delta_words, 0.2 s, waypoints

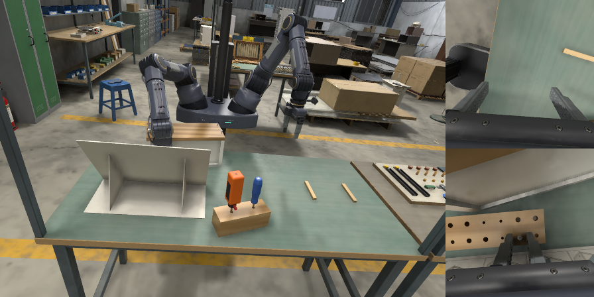R -178 634 895, -1 97 26, 100 0 3, 22. L 369 480 1078, 0 100 0, 22 0 -97, 104. Base. Camera 682, 5 49 87, 99 -11 0

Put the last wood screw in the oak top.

R up 1 tipaway 0 close 22 L right 1 tipaway 0 B500500500
